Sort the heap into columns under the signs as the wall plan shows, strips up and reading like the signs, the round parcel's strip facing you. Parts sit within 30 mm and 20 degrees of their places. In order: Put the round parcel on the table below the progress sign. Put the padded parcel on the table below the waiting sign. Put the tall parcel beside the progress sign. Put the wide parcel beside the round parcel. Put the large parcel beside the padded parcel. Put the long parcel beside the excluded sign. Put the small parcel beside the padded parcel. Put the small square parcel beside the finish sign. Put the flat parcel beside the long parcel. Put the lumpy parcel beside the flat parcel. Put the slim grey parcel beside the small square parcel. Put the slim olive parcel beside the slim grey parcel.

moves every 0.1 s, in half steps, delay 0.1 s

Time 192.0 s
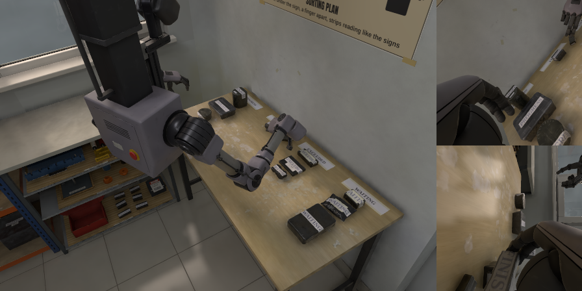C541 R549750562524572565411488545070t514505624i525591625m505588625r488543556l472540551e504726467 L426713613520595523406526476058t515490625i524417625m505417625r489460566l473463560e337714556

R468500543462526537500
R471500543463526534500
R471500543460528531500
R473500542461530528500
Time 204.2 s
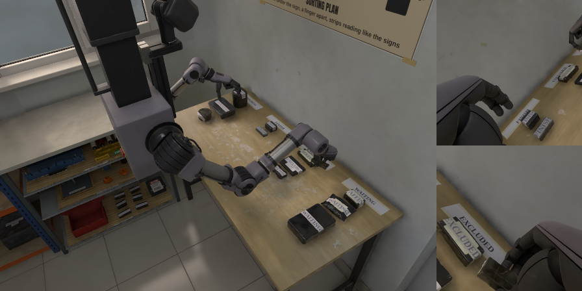C541 R585743495495600505573501569023t515528624i522566625m505566625r488542556l472540551e499719450 L493712588523595478403521488090t515506625i525401625m505401625r489460566l473463560e395719577

R467468526520504520500 L524502479448476513500t500503499i500496500
R464470529519504521500 L524500479448478513500
R462468530520504523500 L526502478448476513500
R465466530522504522500 L525502476449476514500
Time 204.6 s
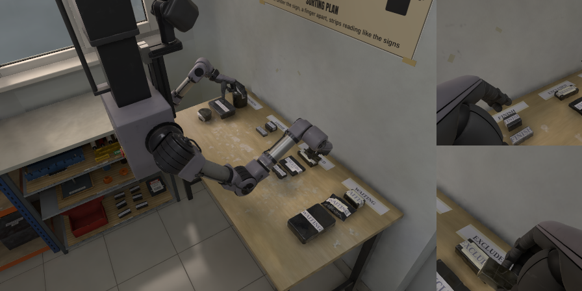C541 R577736502481596519575502567023t515528624i522566625m505566625r488542556l472540551e499719451 L498712583522582448406504466096t515510624i526398625m505396625r489460566l473463560e402721574

R465468528522504522500 L524504475449478517500
R463468527520504523500 L525504476449480517500
R464468529520504523500 L525502476448480520500
R464470529520504523500t502512497m500493497r500501500l500501500 L525504476449480521500
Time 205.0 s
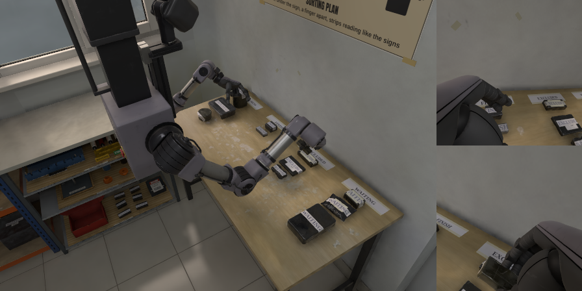C541 R569729508467588533576505565023t515528624i522566625m505566625r488542556l472540551e498720450 L504712577524561424413478455096t515510623i526398626m505396625r489460566l473463560e408722571

R464470529520504523500 L526504473449480521500
R464470529520504523500 L525504472449482521500
R462470530522506522500 L525504472449484524500
R462470530520506520500 L526506473450486526500
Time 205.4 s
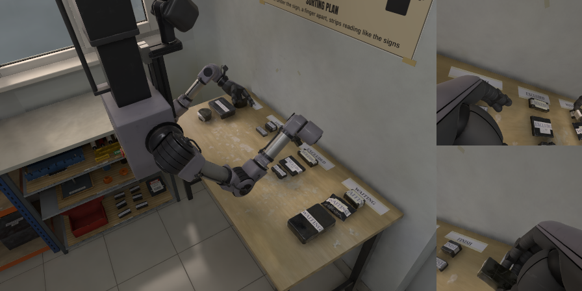C541 R561722515454576546577508563023t515528624i522566625m505565625r488543556l472540551e496721451 L509712570528533410426448458096t515510623i526398626m505396625r489460566l473463560e414724568

R462470530520504520500 L526506471451486528500
R464470529520504523500 L526504471452486529500
R464472529520504523500 L525504469453488531500
R464470529522504522500 L525504469453492531500
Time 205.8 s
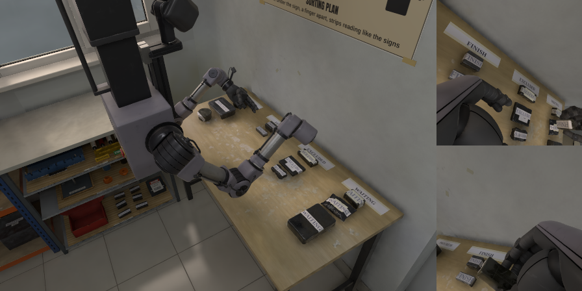C541 R552715521446561558578511561023t515528624i522566625m505565625r488543556l472540551e492723452 L515712564533505406443422475096t515510623i526398626m505396625r489460566l473463560e420725563

R464472529520504520500 L527504468454492533500
R465474528518504519500 L527502468455494534500
R467476526517504518500 L527502465455496537500
R474480522515502516500 L527502468458496538500
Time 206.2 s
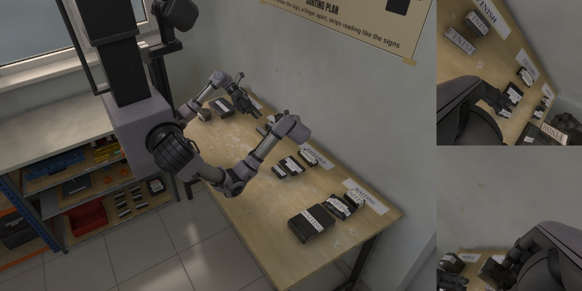C541 R544709528440544567578514561023t515528624i522566625m505565625r488543556l472540551e486725454 L521712557540482410464407503096t515510623i526398626m505396625r489460566l473463560e426725559

R478482517513502513500 L525502469460498538500
R483486514509502511500 L522500471464500533500
R488490510507502507500 L516500480475502524500
R491492508506500506500t500512497m500494498 L510500486485502517500
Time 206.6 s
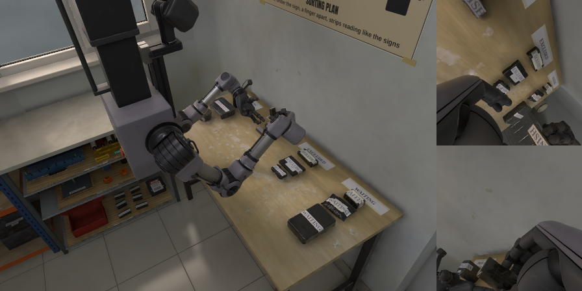C541 R540705531438532571578516561023t515528624i522566625m505565625r488543556l472540551e483726456 L526711551547469417488405529096t515510623i526398626m505396625r489460566l473463560e432724556

R495496503 L506500494
L502500496498500504500
L500500500
hold
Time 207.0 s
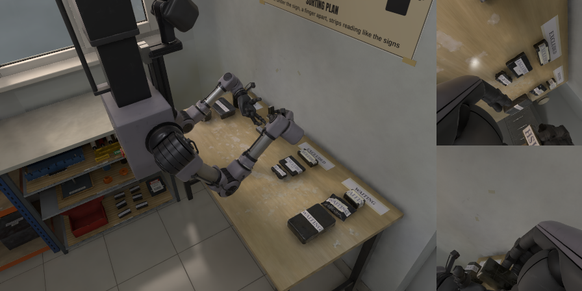C541 R539704532437530572577516561023t514528624i522565625m505566625r488543556l472540551e483726456 L527711550548468419494406534096t515510623i526398626m505396625r489460566l473463560e433724556

hold
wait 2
L501500497
L507496488
L515490476
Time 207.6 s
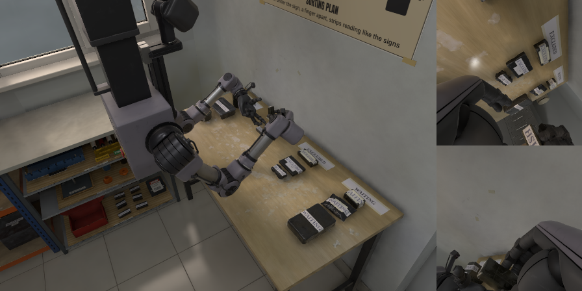C541 R539704532437530572577516561023t514528624i522565625m505566625r488543556l472540551e483726456 L528711549548468419494406534096t515510623i526398626m505396625r489460566l473463560e434724555

L522484461
L528480452
L528480452
L525482457499498498500
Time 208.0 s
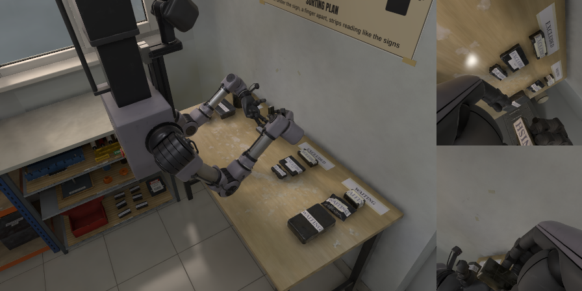C541 R539704532437530572577516561023t514528624i522565625m505566625r488543556l472540551e483726456 L533707540548468419494406534096t515510623i526398626m505396625r489460566l473463560e440724547

L518486466
L512492475
L508494487
L504498495
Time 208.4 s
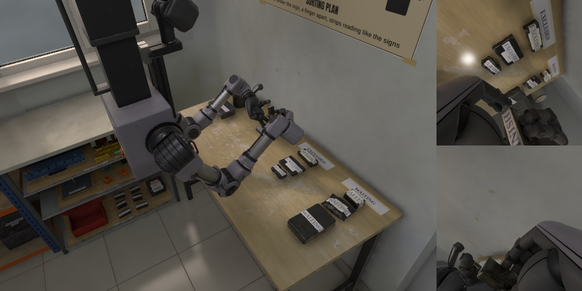C541 R539704532437530572577516561023t514528624i522565625m505566625r488543556l472540551e483726456 L536705535549467419493406534096t515510623i526398626m505396625r489460566l473463560e443723542

hold
Lt500495501i500500499m500502500
Lt500492501i500503500m500506500
Lt500489501i499506500m500509501
Lt500489500i499506499m500510500
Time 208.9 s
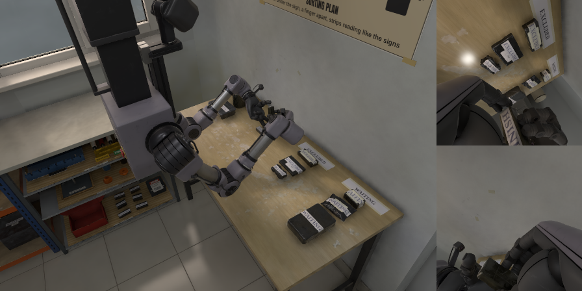C541 R539704532437530572577516561023t514528624i522565625m505566625r488543556l472540551e483726456 L536705535549467419493406534088t515504625i525403627m505400625r489460566l473463560e443723542

Lt500489500m500511500
Lt500490500i500506499m500511500
Lt500499500i500499500m500501500
Lt500494500i500501500m500502500l500500499
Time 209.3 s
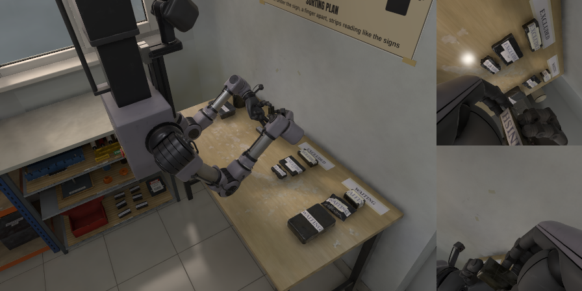C541 R539704532437530572577516561023t515528624i522565625m505566625r488543556l472540551e483726456 L536705535549467419493406534073t515496624i525408625m505408626r489460566l473463560e443723542

Rt502512498 Lt500487500i500504501m500505500r500500497l500500497
Lt501484500i500506501m500508500
Lr500500497l500500497
Li500507500m500509499r500500497l500500498
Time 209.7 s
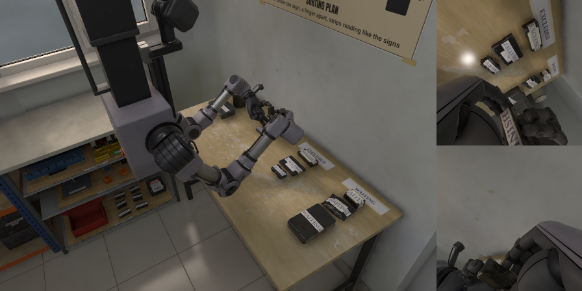C541 R539704532437530572577516561024t515527625i522565625m505566625r488543556l472540551e483726456 L536705535549467419493406534071t515493625i525407626m505407626r489460563l473463557e443723542

Ll500500498
Lt501486499r500500497l500500498
Lr500499497l500499498
hold
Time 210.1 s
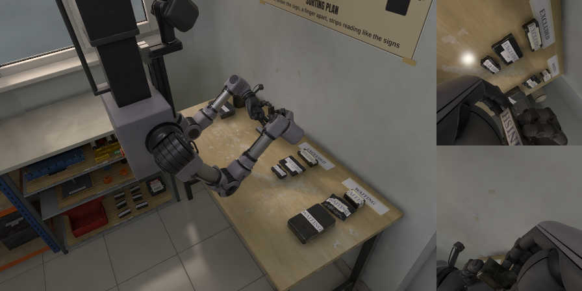C541 R539704532437530572577516561023t515527625i522565625m505566625r488543556l472540551e483726456 L536705535549467419493406534071t515494624i525408625m505408625r488459559l473462554e443723542

Lr500499498l500499498
Rt501509497i500495498m500496498
Rt500503499i500498499m500498499 Lr500499498l500499498
Rt500499500i500501500m500501500
hold
Rt500499500i500501500m500501500
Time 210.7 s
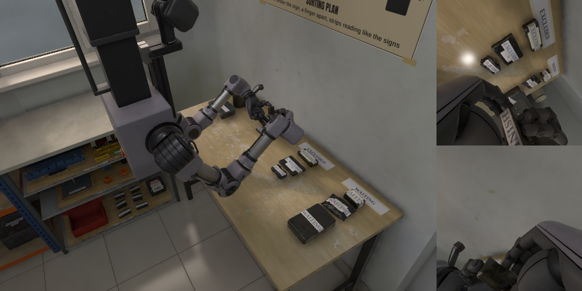C541 R539704532437530572577516561027t515526625i522567625m505567625r488543556l472540551e483726456 L536705535549467419493406534071t515494624i525408625m505408625r488458556l472461551e443723542

Ri500501500m500501500
Rt500497500i500503500m500503500
Rt500494500i501506500m500506500r500499503l500499502
Rt500493500i501507500m500508500r500499505l500499504
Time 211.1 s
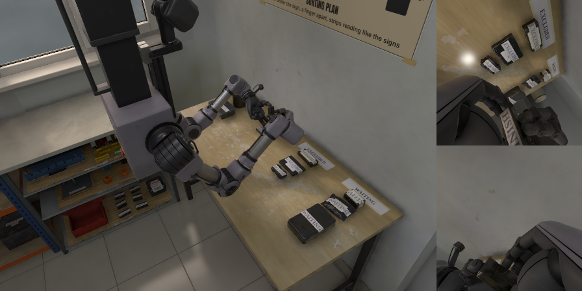C541 R539704532437530572577516561033t515523625i523570625m505570625r488543556l472540551e483726456 L536705535549467419493406534071t515494624i525408625m505408625r488458556l472461551e443723542

Rm500505500r500499505l500499504
Ri500503500r500499505l500499505
Rm500501500r500499505
R502500499r500499504l500499503
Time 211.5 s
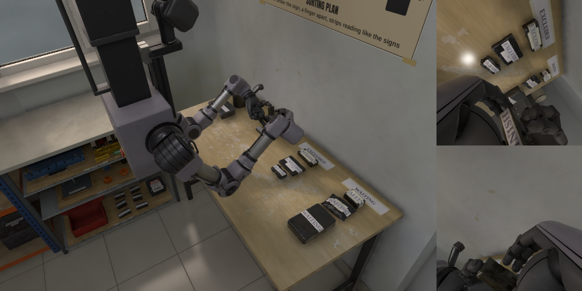C541 R539704532437530572577516561043t515518624i523575625m505575625r489541563l473539557e483726456 L536705535549467419493406534071t515494624i525408625m505408625r488458556l472461551e443723542

R511494488l500499502
R525488472r500499501 L500500500502500499500
R541480449499500498500 L499504503506502494500
R553478431497500495500 L499508506508504487500
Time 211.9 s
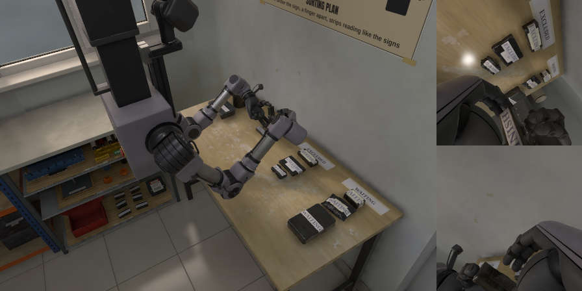C541 R544702527437530572578516561043t515518624i523576625m505576625r489540566l473538559e489726450 L536705535548468418491406532071t515494624i525408625m505408625r488458556l472461551e443723542

R544488421490496478500 L499512513516506477500
R526502420482490459500 L498516518523508470500
R515510418477486448500 L494522523528512462500
R512510420476486449500 L493524526532514457500
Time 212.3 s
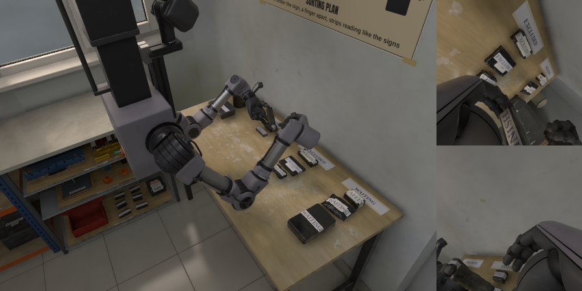C541 R551702510444553564576503564043t515518624i523576625m505576625r489540566l473538559e498724435 L535709538536472411473405519071t515494624i525408625m505408625r488458556l472461551e442723544

R514512419476486449500 L494524528533514456500
R514514419477486448500 L495522525535516458500
R512514420477486448500 L495522525535518458500
R511514419476488449500 L494522523535518458500
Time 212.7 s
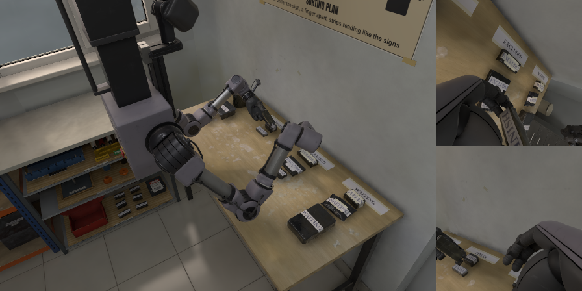C541 R555706492465580548568486572043t515518624i523576625m505576625r489540566l473538559e501723421 L533715543518487402446416501071t515494624i525408625m505408625r488458556l472461551e442722548

R510514421476488449500 L494522523536518460500
R511516419476486449500 L494522523537520461500
R510516421477486451500 L494520523537522461500
R509516420479486449500 L494520523537522461500
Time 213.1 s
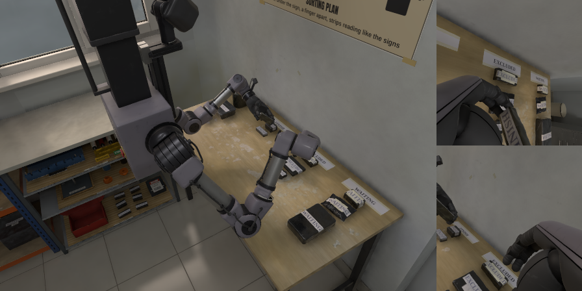C541 R558709474494595531553477581043t515518624i523576625m505576625r489540566l473538559e499722403 L531720548503510401424436491071t515494624i525408625m505408625r488458556l472461551e443720551

R508516425480488451500 L493520522537524461500
R508516432481490457500 L492522520535524462500
R507512452485492469500 L492520520536526464500
R505508471490494481500 L493518522536526464500
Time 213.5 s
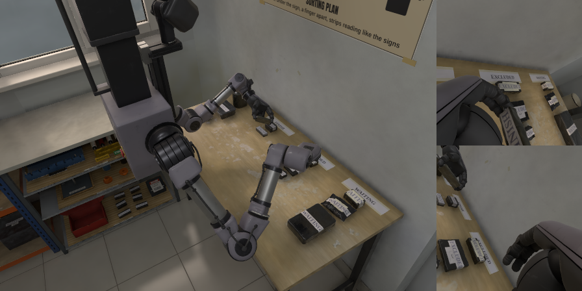C541 R561712460522596518539474588043t515518624i523576625m505576625r489540566l473538559e493716381 L529726553492537407408461493071t515494624i525408625m505408625r488458556l472461551e444719552

R501504487496498491500 L494518520536528467500
L493520522536528467500
R500500500 L490522518536530467500
L490522518536530467500
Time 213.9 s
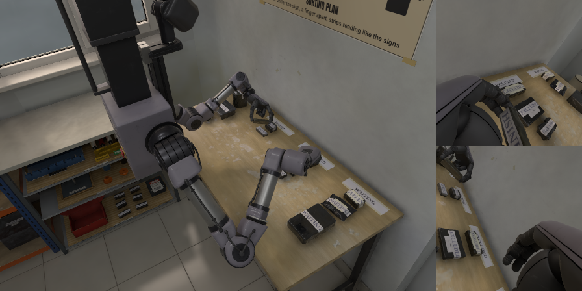C541 R561713458526595517537474589043t515518624i523576625m505576625r489540566l473538559e492714378 L527731558486562423401485506071t515494624i525408625m505408625r488458556l472461551e445718553

L492520517537532469500
L492520517537532469500
L490522518536534471500
L488524518536534471500
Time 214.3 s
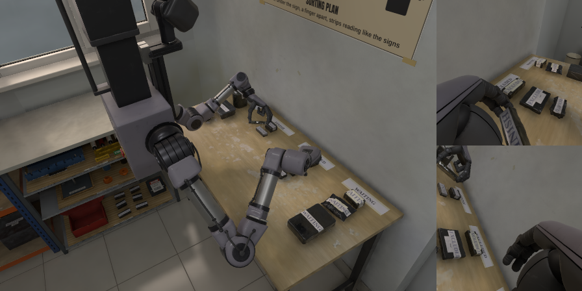C541 R561713458526595517537474589043t515518624i523576625m505576625r489540566l473538559e492714378 L525736563487583446404503527071t515494624i525408625m505408625r488458556l472461551e445718553

L489522517535536472500
L489522517535536472500
L490524518536538474500
L488524518534538475500
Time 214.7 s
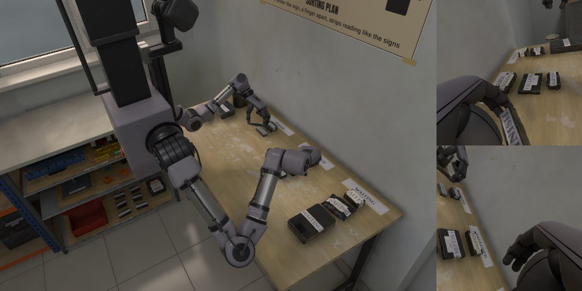C541 R561713458526595517537474589043t515518624i523576625m505576625r489540566l473538559e492714378 L523741568494596471416511553071t515494624i525408625m505408625r488458556l472461551e444719551

L488524518532540476500
L488526518534540475500
L488526518535542477500
L489528517532540479500
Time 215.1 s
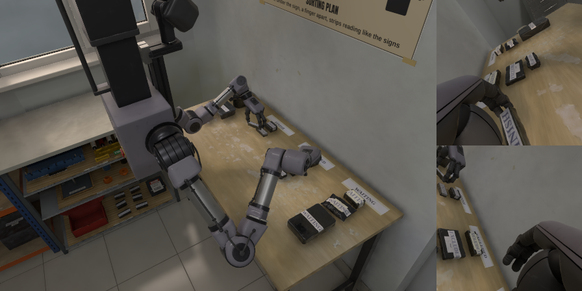C541 R561713458526595517537474589043t515518624i523576625m505576625r489540566l473538559e492714378 L521747572506600496437507577071t515494624i525408625m505408625r488458556l472461551e443720549

L492544513525532483500
L493560512518524488500
L496564505510514493500
L498556501
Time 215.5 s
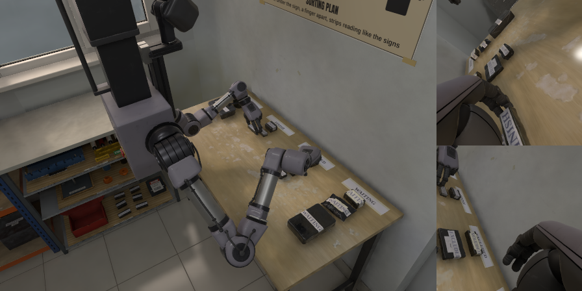C541 R561713458526595517537474589043t515518624i523576625m505576625r489540566l473538559e492714378 L520758575516598507453501588071t515494624i525408625m505408625r488458556l472461551e441723548

L500542500
L500530500
L500518500
hold
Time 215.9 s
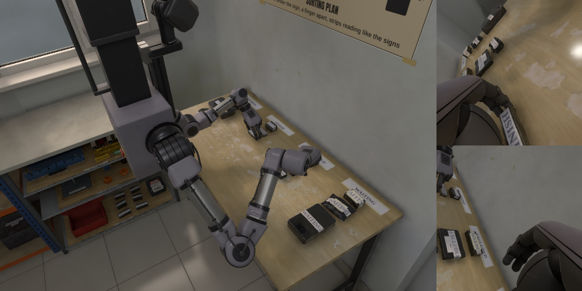C541 R561713458526595517537474589043t515518624i523576625m505576625r489540566l473538559e492714378 L520765575516598508453501588071t515494624i525408625m505408625r488458556l472461551e440723547

hold
Lt501489500i500504501m500506500l500499500
Lt500496500i500501500m500502500
Lt500501500i500499500m500499500l500501500
Ll500501500
Lt500501500i500499500m500499500
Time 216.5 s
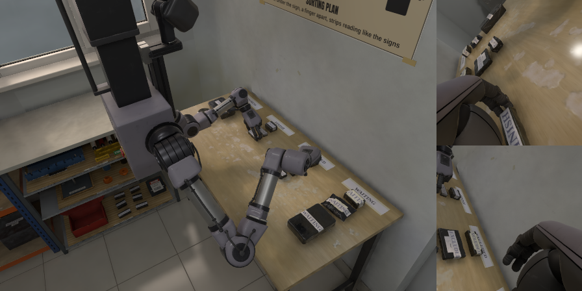C541 R561713458526595517537474589043t515518624i523576625m505576625r489540566l473538559e492714378 L520765575516598508453501588074t515496624i525406625m505407625r488458556l472461551e440723547

Li500499500m500499500
Lt500503500i500497500m500497500
Lt500508500i501494500m500494500r500501503l500501502
Lt500509500i501494500m500494500r500501505l500501504
Li500497500m500497500r500501505l500501506
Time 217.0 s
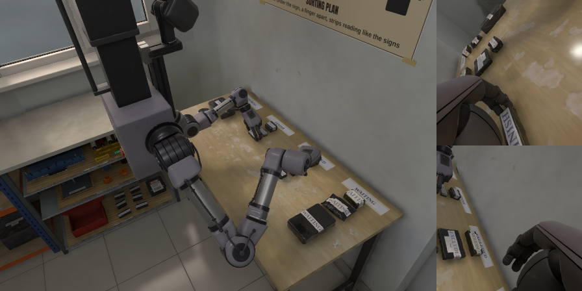C541 R561713458526595517537474589043t515518624i523576625m505576625r489540566l473538559e492714378 L520765575516598508453501588085t515501624i525401625m505402625r488458557l473461552e440723547

L500496500i500501500m500501500r500501506l500501505
L497484499m500501500r500501505l500500504
L496470498r500501504
L493450497
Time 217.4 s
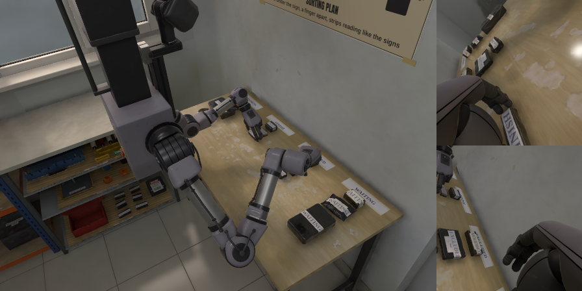C541 R561713458526595517537474589043t515518624i523576625m505576625r489540566l473538559e492714378 L520763575516598508453501588090t515506624i525401626m505401625r489460565l473462558e440723547

L493430497l500500501
L497410499
L500400500
L501404502
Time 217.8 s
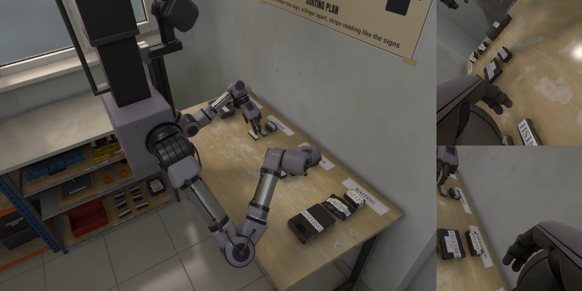C541 R561713458526595517537474589043t515518624i523576625m505576625r489540566l473538559e492714378 L519747574516598508453501588090t515506624i525401625m505401625r489460566l473462559e442722549

L500416500
L500440500
L500464500
L500482500
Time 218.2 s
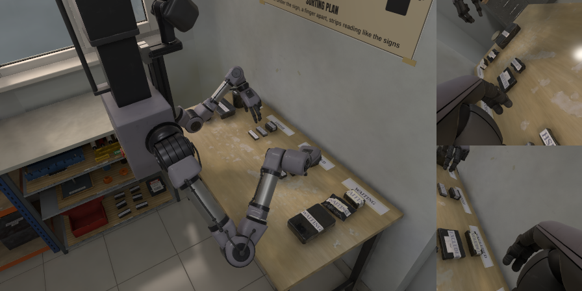C541 R561713458526595517537474589043t515518624i523576625m505576625r489540566l473538559e492714378 L519731574516598508453501588090t515506624i525401625m505401625r489460566l473462560e445718551

hold
hold
hold
hold
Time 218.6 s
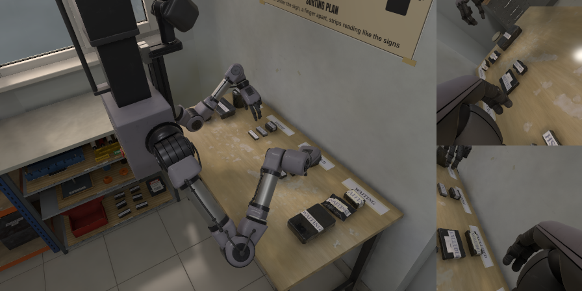C541 R561713458526595517537474589043t515518624i523576625m505576625r489540566l473538559e492714378 L519730574516598508453501588090t515506624i525401625m505401625r489460566l473462560e446718551

hold
hold
hold
hold
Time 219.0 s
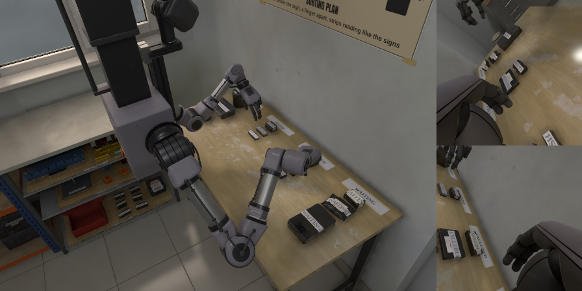C541 R561713458526595517537474589043t515518624i523576625m505576625r489540566l473538559e492714378 L519730574516598508453501588090t515506624i525401625m505401625r489460566l473462560e446718551

hold
hold
hold
hold
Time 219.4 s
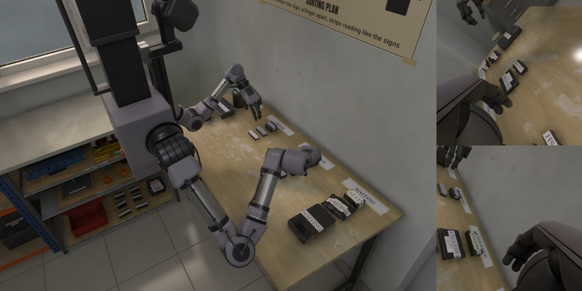C541 R561713458526595517537474589043t515518624i523576625m505576625r489540566l473538559e492714378 L519730574516598508453501588090t515506624i525401625m505401625r489460566l473462560e446718551

done
